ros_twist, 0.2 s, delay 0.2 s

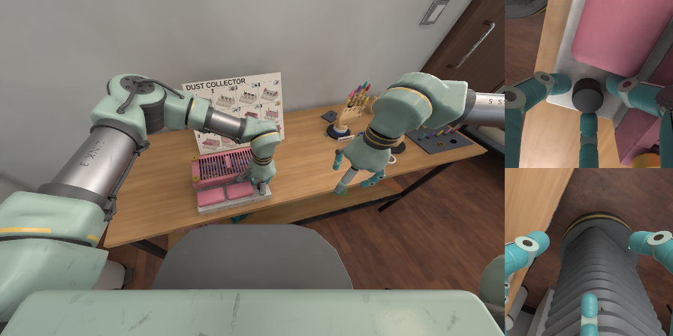R 370 -269 190, 0 0 -100, -97 -26 0, 80, tips 0 -48 147, 41 24 147, -42 25 147. L 438 -32 55, 1 0 -100, 42 91 0, 38, tips 0 27 147, 23 -13 147, -23 -14 147. Base. Head 0 52. Camera 101 -2 590, 61 0 -79, 0 -100 0

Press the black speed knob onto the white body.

right_twist: {linear: {x: 0.000, y: 0.000, z: 0.000}, angular: {x: 0.00, y: 0.00, z: 0.00}}
right_gripper: {position: 0.080}
right_thumb: {thumb_x: 0.000, thumb_y: 0.000, thumb_z: 0.000}
right_index: {index_x: 0.000, index_y: 0.000, index_z: 0.000}
right_middle: {middle_x: 0.000, middle_y: 0.000, middle_z: 0.000}
left_twist: {linear: {x: 0.000, y: 0.021, z: 0.152}, angular: {x: 0.01, y: 0.00, z: -0.29}}
left_gripper: {position: 0.038}
left_thumb: {thumb_x: 0.000, thumb_y: 0.000, thumb_z: 0.000}
left_index: {index_x: 0.000, index_y: 0.000, index_z: 0.000}
left_middle: {middle_x: 0.000, middle_y: 0.000, middle_z: 0.000}
cmd_vel: {linear: {x: 0.000, y: 0.000}, angular: {z: 0.00}}
head: {pan: 0.00, tilt: 0.00}
